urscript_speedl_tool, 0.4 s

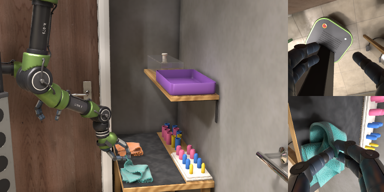R -76 662 1542, 70 69 18, 67 -73 18, 0, tips 0 -7 146, 12 5 147, -12 5 148. L -447 525 1688, 0 100 0, 98 0 -18, 56, tips 0 37 145, 12 -36 147, -12 -36 146. Base. Camera 1480, 0 24 97, 100 0 0

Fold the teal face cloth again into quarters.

speedl(in_tool([-0.065, 0.043, 0.027, 0.04, 0.19, -0.17]), a=5) # right
rq_move(255) # right
set_thumb([0.000, 0.000, 0.000]) # right
set_index([0.000, 0.000, 0.000]) # right
set_middle([0.000, 0.000, 0.000]) # right
speedl(in_tool([0.000, 0.000, 0.000, 0.00, 0.00, 0.00]), a=5) # left
rq_move(143) # left
set_thumb([0.000, 0.000, 0.000]) # left
set_index([0.000, 0.000, 0.000]) # left
set_middle([0.000, 0.000, 0.000]) # left
set_base([0.000, 0.000, 0.000])
